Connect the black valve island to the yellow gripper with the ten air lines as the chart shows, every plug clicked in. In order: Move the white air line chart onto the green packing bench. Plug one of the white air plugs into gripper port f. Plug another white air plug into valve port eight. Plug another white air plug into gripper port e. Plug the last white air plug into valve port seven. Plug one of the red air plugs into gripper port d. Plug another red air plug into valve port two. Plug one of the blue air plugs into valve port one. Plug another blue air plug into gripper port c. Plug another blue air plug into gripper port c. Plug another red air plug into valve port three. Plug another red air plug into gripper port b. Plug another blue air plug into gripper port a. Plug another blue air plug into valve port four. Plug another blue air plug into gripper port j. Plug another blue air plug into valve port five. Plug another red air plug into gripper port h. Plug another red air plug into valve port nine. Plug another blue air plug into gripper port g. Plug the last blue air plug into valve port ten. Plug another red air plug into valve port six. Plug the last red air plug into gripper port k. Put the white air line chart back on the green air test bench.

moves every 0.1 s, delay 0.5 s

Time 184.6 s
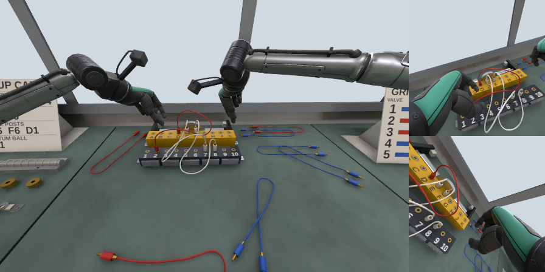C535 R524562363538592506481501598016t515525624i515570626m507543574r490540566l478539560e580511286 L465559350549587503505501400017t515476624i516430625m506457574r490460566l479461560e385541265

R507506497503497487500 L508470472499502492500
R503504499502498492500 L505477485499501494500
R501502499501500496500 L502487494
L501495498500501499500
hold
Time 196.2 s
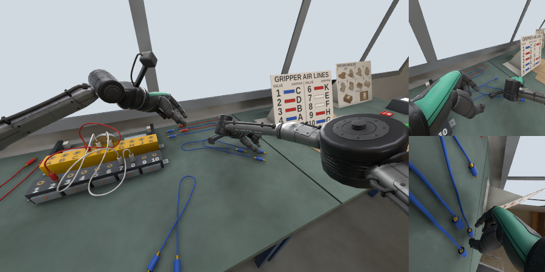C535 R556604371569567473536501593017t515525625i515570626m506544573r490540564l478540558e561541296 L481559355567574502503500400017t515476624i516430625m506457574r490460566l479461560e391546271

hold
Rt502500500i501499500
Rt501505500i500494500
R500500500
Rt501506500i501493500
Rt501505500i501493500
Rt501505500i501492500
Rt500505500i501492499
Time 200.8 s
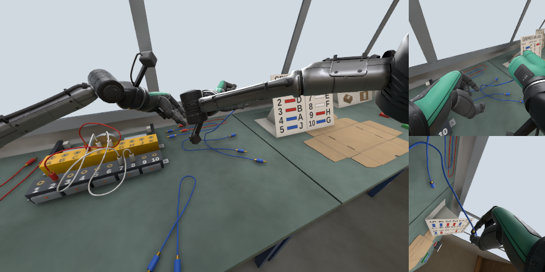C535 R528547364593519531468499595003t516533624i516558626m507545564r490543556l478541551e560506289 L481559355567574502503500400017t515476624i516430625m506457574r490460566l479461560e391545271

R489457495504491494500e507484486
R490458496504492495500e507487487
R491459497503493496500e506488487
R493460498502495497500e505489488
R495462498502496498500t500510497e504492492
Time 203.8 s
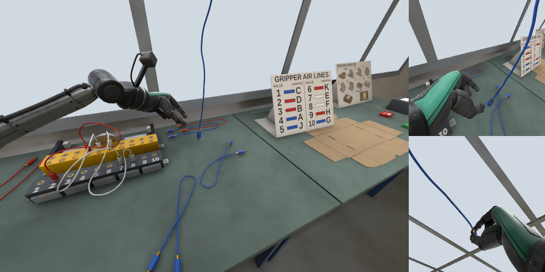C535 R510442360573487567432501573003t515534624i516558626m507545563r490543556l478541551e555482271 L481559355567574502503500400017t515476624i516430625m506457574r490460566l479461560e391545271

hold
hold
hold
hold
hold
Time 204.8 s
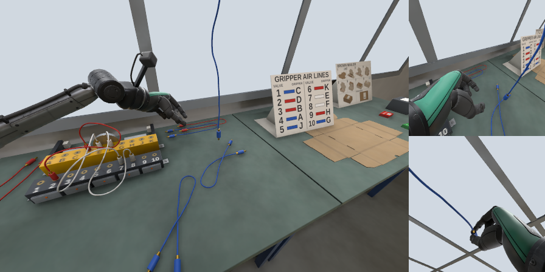C535 R509442360573487567432501573003t515533624i516558626m507545564r490542557l479541552e555482271 L481559355567574502503500400017t515476624i516430625m506457574r490460566l479461560e391545271

hold
hold
R501500498499500500500 L499497491
R501501496498499501500 L498496481
R502501492497498503500 L496499467
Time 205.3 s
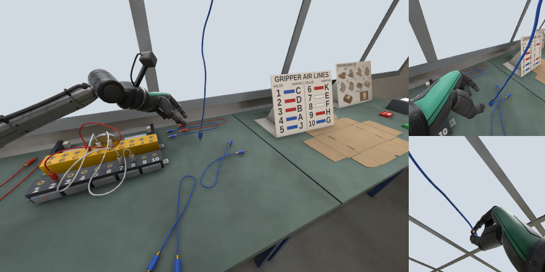C535 R509442360573487567432501573003t515533624i516558626m507545564r490542557l479541552e555482271 L481559355567574502503500400017t515476624i516430625m506457574r490460566l479461560e391545271

R503502489496498505500 L496507456
R504503487495498505500 L495520454500499501500
R504504487494498505500 L496530460
R504504488494498505500 L498532473
R504504488494497506500t501511497i501491497 L499526485
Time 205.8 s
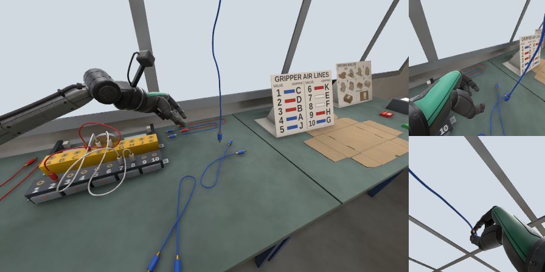C535 R510443359572489568431502573003t515533624i516558626m507545564r490542557l479541552e556482270 L480558350567574502504500400017t515476624i516430625m506457574r490460566l479461560e387545266

R504504488494497506500t501509497i501492498 L499515493
R505504487494498505500t501510497
R504504487494498505500t501508498
R504503487494497506500t501508498i502490497
R503504488494497506500
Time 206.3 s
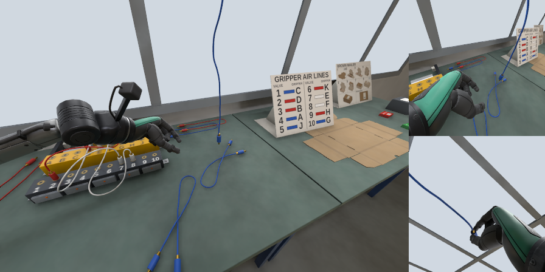C535 R511446353570502572428502569003t515533624i516558626m507545564r490542557l479541552e561482269 L478570331566575503505500400017t515476624i516430625m506457574r490460566l479461560e379548254

R504504488494498505500i501491497
R504504488494498505500
R504504487494497505500e507504503
R504506488494498505500
R504510491495498505500
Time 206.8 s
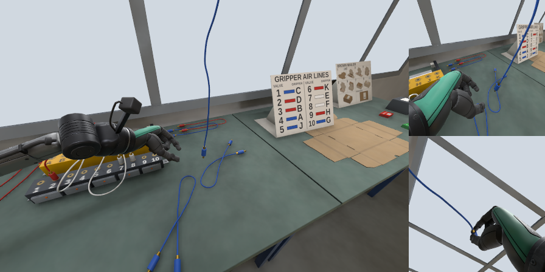C535 R513448347565515574425502566003t515534624i516559626m507545564r490542557l479541552e565482268 L478573329566575503504500400017t515476624i516430625m506457574r490460566l479461560e378549253

R502516493497499503500
R502523496498499502500
R501527498
R501528500t501511497i502489497
R500526500t501512496i502487496m500500499r500501499l500500499
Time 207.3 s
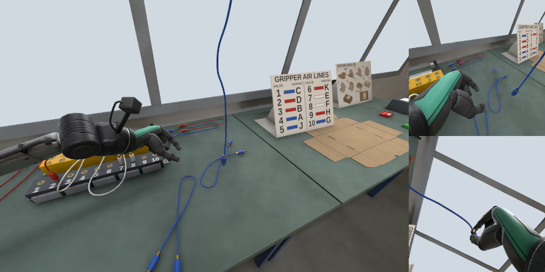C535 R515452340559530575421502562003t516534624i516559626m507545564r490542557l479541552e570484269 L478573329566575503504500400017t515476624i516430625m506457574r490460566l479461560e378548254

R500522500t501514495i502486495
R500519500t501512496i502487496e507504500
R500517500t501510497i502489496
R500515499t500508498i501492498
R500514499m500500501
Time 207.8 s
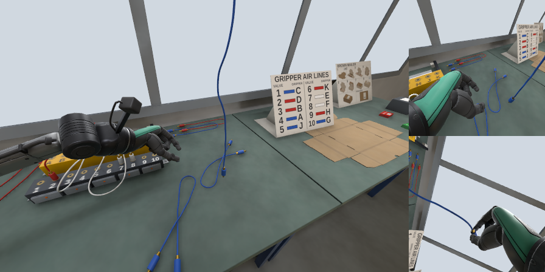C535 R516465338557533575420501560003t516534624i516559626m507545564r490542557l479541552e578489271 L478573329566575503504500400017t515476624i516430625m506457574r490460566l479461560e378548253

R500511500499500500500r500499501l500500501
R500507500
R500503500
hold
hold
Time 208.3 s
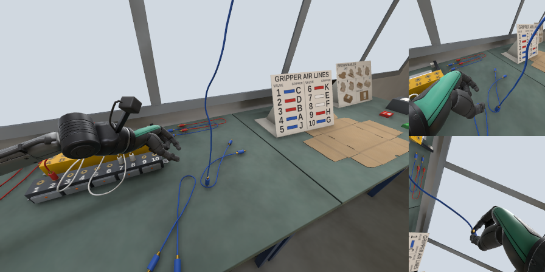C535 R516474338557533575420501560003t515534624i516559626m507545563r490543556l478541551e581491272 L478573329566575503504500400017t515476624i516430625m506457574r490460566l479461560e378548253

hold
hold
hold
hold
hold
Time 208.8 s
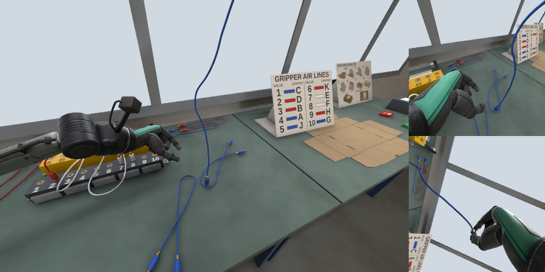C535 R516478338557534575420502561003t515534624i516559627m507545564r490542557l478541552e582493272 L478573329566575503504500400017t515476624i516430625m506457574r490460566l479461560e378548253

hold
hold
hold
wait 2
L506512499t500503500i499498500e501501502
L512525498
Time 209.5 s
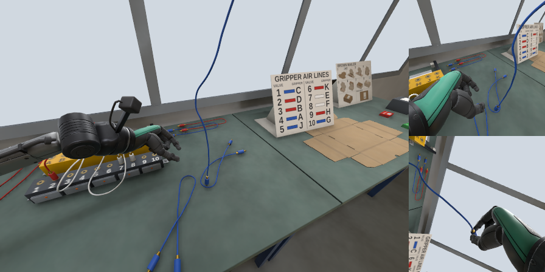C535 R516478338557534575420502560003t515534624i516559627m507545564r490542557l478541552e582493272 L478573329566575503504500400017t515476624i516430625m506457574r490460566l479461560e378548253

L517536496501500500500
L520543496i500499500
L522544496
L522540496
L524527498501500500500
L525513500
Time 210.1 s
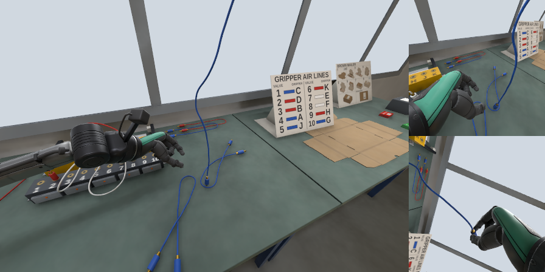C535 R516478338557534575420502560003t515534624i516559627m507545564r490542557l478541552e582493272 L482582329566575503504500400021t515478624i515428625m506457574r490460566l479461560e380552255

L522505501e515508514
L518502500
L510500500
hold
hold
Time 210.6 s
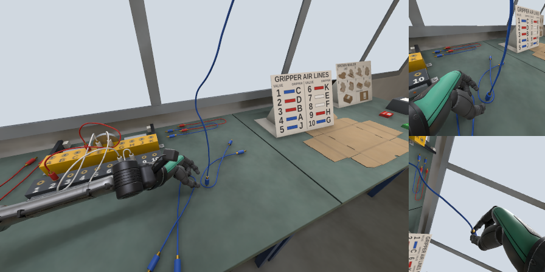C535 R516478338557534575420502560003t515534624i516559627m507545564r490542557l478541552e582493272 L493599327566575503504501400021t515479624i515428625m506457574r490460566l479461560e386562260

hold
hold
hold
hold
Lt500496500i500505500
L500499501
